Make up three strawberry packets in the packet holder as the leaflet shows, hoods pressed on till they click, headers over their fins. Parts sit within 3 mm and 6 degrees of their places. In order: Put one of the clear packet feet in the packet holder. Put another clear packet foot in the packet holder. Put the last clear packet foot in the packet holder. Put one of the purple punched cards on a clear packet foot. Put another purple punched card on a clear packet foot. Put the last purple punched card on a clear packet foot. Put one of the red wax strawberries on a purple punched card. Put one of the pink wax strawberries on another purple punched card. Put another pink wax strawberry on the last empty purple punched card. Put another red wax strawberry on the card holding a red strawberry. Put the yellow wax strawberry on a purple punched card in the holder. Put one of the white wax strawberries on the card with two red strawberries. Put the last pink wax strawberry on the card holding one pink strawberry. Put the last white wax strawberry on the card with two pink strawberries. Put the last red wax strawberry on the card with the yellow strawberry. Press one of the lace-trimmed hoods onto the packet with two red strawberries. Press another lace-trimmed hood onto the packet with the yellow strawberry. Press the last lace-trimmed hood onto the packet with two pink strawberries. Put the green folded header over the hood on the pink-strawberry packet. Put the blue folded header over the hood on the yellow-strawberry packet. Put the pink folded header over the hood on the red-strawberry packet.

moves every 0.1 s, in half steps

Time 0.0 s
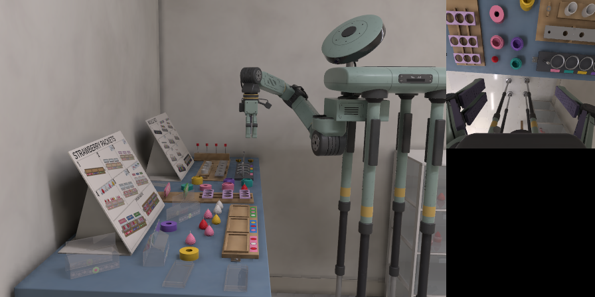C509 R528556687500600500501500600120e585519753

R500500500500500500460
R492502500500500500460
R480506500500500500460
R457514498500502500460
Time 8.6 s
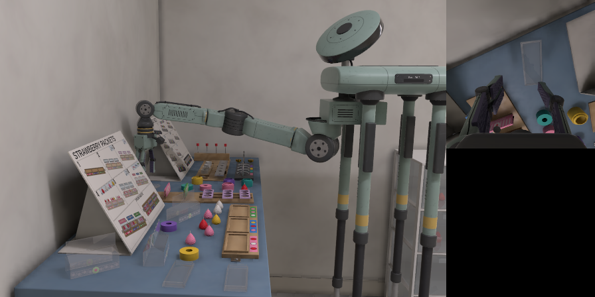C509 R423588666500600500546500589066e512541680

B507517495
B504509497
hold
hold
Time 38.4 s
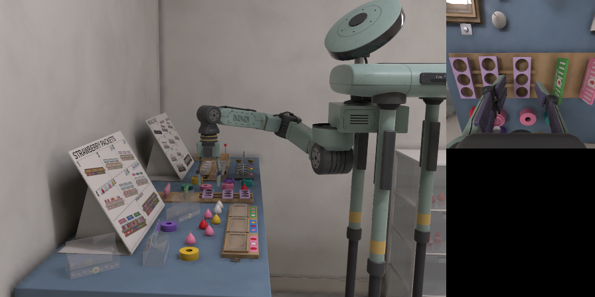C509 R487591635500600500400500505055e566545677

R494522499500498500500
R496530499
R500530498
R500524500
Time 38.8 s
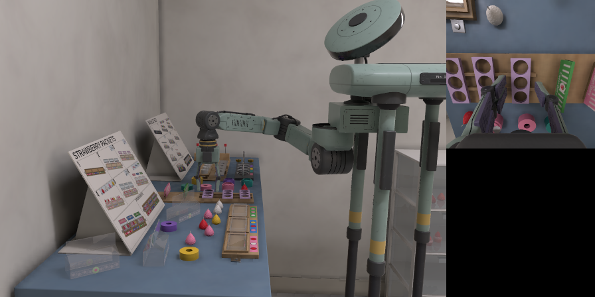C509 R486597635500600500400500504055e565548678

R500516500
R500508500
hold
hold
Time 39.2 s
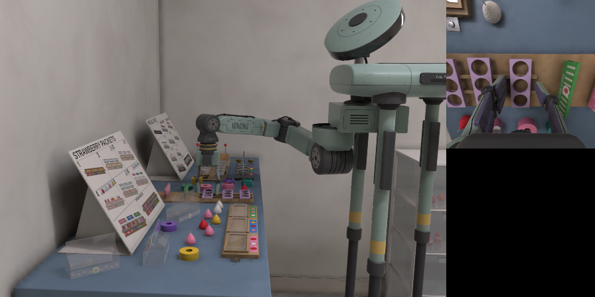C509 R486599635500600499400500504055e565549678

R500500500502500500479
hold
R500500500500500500500
hold
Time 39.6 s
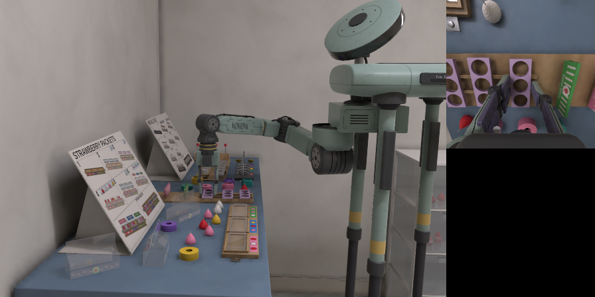C509 R486599635500600500400500504038e565549678

hold
hold
hold
R500500500500500500494
hold
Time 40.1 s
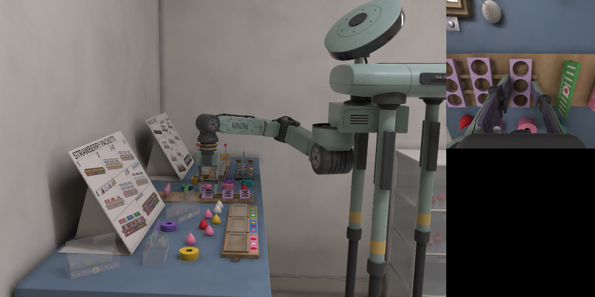C509 R486599635500600500400500504038e565549678

hold
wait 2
R500486500
R502472498e502480498
R505458483e497470495
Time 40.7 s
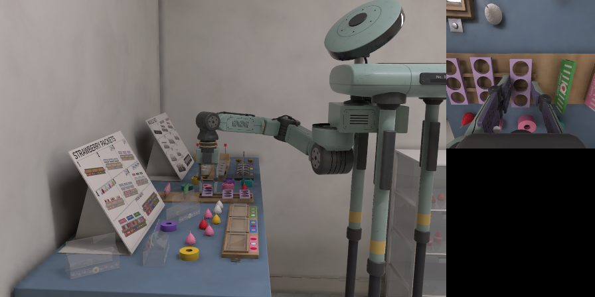C509 R486596634500600500400500504038e565547678

R509454465
R518462437
R526476415502500500500e473476487
R530486404502502500500e466468480
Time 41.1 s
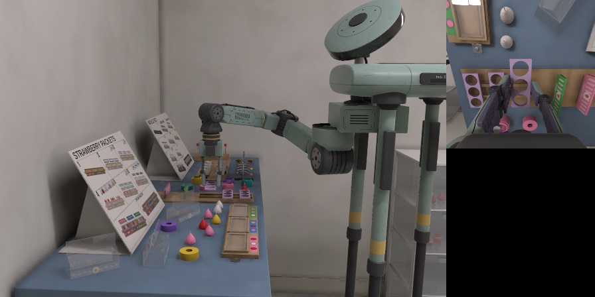C509 R489588624500600500400500504038e561541675

R529492400
R529494400500502498500
R530496402502502498500e449474471
R528496403e446470466
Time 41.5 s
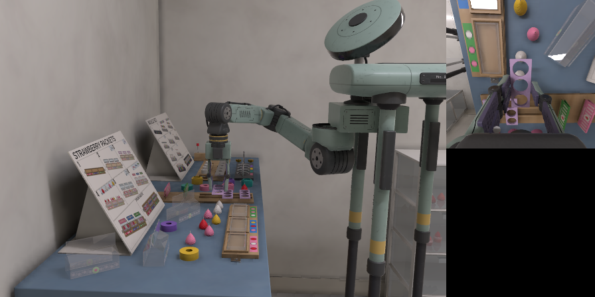C509 R497586600500600503400500505038e551535670

R529496400500502500500e443470460
R529496398500502500500e440470453
R528496403e440470445
R530496402500502500500e429492443
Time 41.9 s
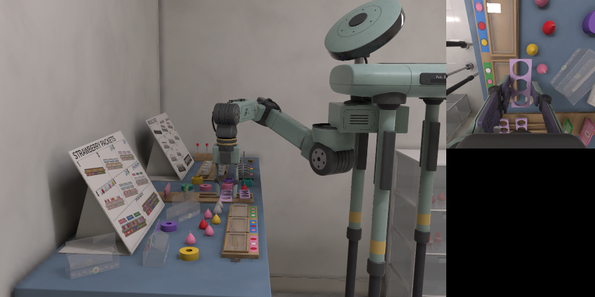C509 R502586581500600504400500506038e538528659

R530498402502502500500e420506436
R526508407
R524518414
R518530439
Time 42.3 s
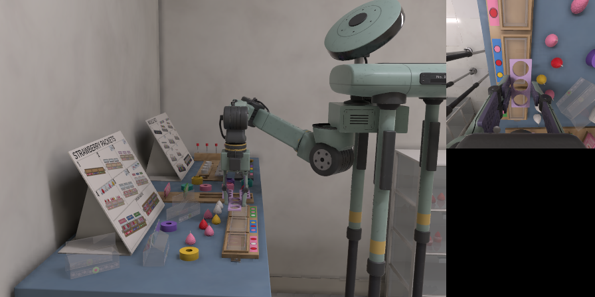C509 R509587558500600506400500507038e523528644

R513538461
R505532483
R501522494
R500512500500500500500
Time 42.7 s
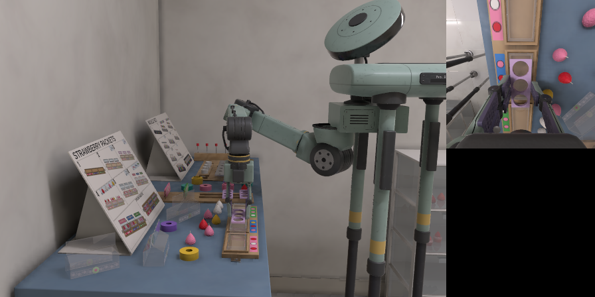C509 R511594553500600505400500507038e518530640

hold
R500500500
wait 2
R500502500
R500506500
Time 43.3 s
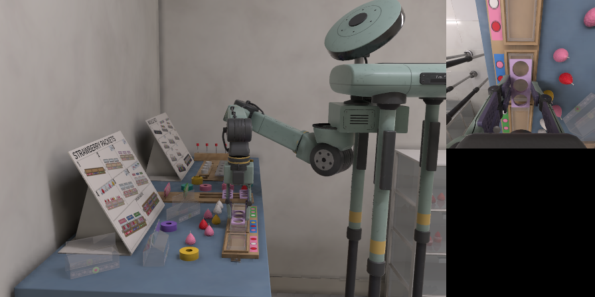C509 R511594553500600505400500507038e518530640

R500508498e500496498
R500508498
R500508498
R502506498
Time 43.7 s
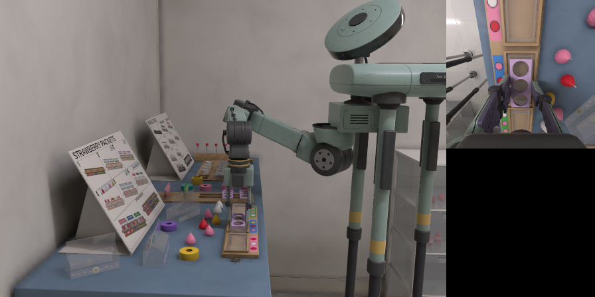C509 R511596552501600505400500507038e518530639

R499504496
R500502498
R500500500500500500510
R500500500500500500507
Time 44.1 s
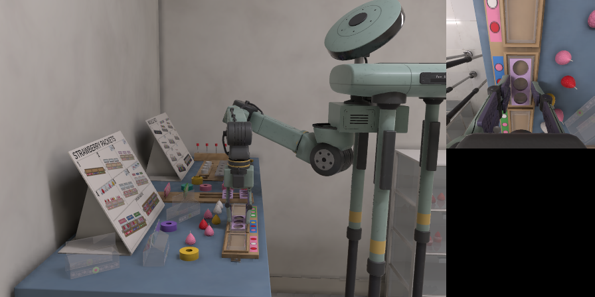C509 R511597552500600505400500507043e518530639

R500500500
hold
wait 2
R500486502
R502472508500500500509
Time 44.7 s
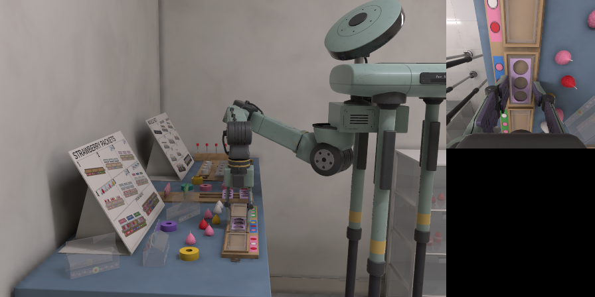C509 R511596552501600505400500507045e518530639

R504466532
R507466558e545494554
R508474582498500500500e566504577
R511484596e578516586
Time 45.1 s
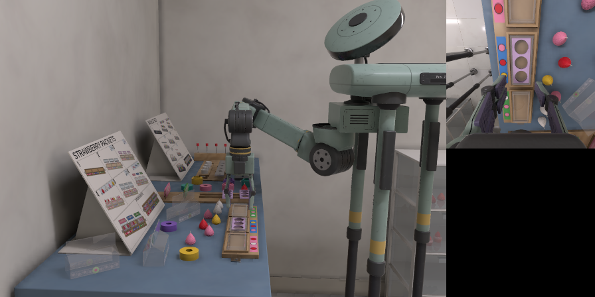C509 R512589564500600504400500507054e527529651

R512494602500498498500e582530586
R514498603500498498500e589536580
R514498603498498500500e598540572
R512498602e600540564
